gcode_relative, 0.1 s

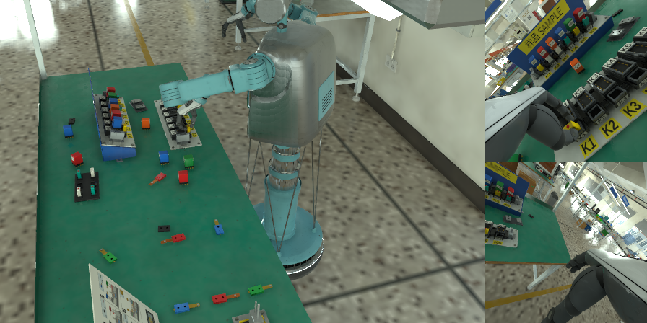R 441 -320 1076, 0 0 -100, 100 0 0, 96, tips 15 -11 123, 21 104 124, 4 105 125. L 405 169 843, -4 -2 -100, -69 -72 4, 12, tips 16 -31 124, 21 -58 125, 4 -59 125. Base. Camera -619 1693 1993, 36 -72 -59, -89 -46 3

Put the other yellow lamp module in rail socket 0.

T2 G91 G1 X-0.1 Y0.0 Z0.5 A0.0 B0.0 C0.0 S30.5
T2 M100 (thumb) 0.0 4.5 0.3
T2 M100 (index) 0.0 -7.9 -0.3
T2 M100 (middle) 0.0 -5.4 0.2
